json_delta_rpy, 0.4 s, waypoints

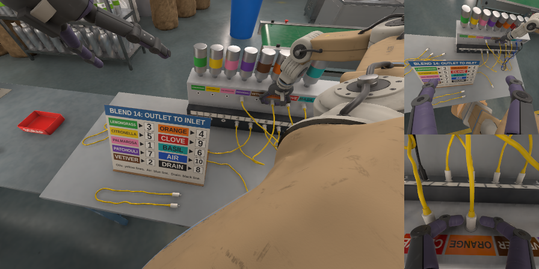R 253 -700 174, 15 -22 -96, 82 57 0, 26, tips 0 -22 130, 0 21 130. L 366 -166 554, 11 -57 -82, -83 -51 25, 126, tips 0 75 146, 0 -74 147. Base. Head -45 52. Camera 67 -58 702, 43 -43 -79, -71 -71 0

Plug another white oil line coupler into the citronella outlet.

{"right": {"position": {"x": -26.7, "y": 38.0, "z": 16.4}, "rotation": {"roll": 0.0, "pitch": 0.1, "yaw": 1.3}, "thumb": {"thumb_x": 0.0, "thumb_y": 0.3, "thumb_z": 0.0}, "index": {"index_x": 0.0, "index_y": 0.9, "index_z": 0.0}}, "left": {"position": {"x": 0.3, "y": -0.4, "z": -0.1}}, "base": {"forward": 0.2, "left": 0.1, "turn_left": 0.0}}
